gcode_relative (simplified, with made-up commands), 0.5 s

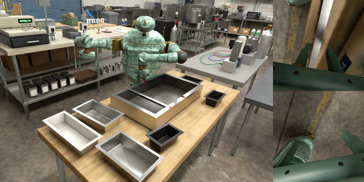R 471 -414 929, 1 0 -100, 0 -100 0, 110. L 397 1 803, 1 0 -100, 55 83 1, 38. Base. Camera 1804 -28 1431, -89 0 -45, -3 100 6

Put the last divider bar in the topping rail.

T2 G91 G1 X1.5 Y-3.3 Z-8.6 A0.0 B0.0 C0.0 S30.3
